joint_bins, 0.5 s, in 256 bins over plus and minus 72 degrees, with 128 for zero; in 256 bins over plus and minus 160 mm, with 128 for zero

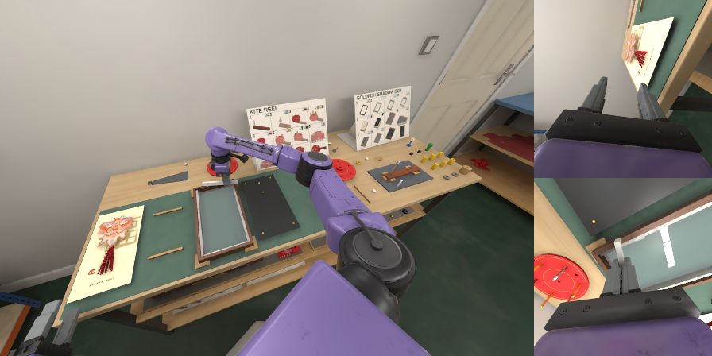R joints 76 42 107 71 -64 -115 14, 609 -290 77, -1 1 -100, -78 63 1, 7. L joints 91 83 47 123 -81 42 42, 514 264 74, 91 -40 -12, -11 5 -99, 54. Torso joints 707. Base. Head -43 45. Camera 110 -55 623, 52 -48 -71, -68 -73 0

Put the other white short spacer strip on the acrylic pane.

129 121 127 120 127 129 125 0 128 128 128 128 128 128 128 147 128 128 128 128 128 128
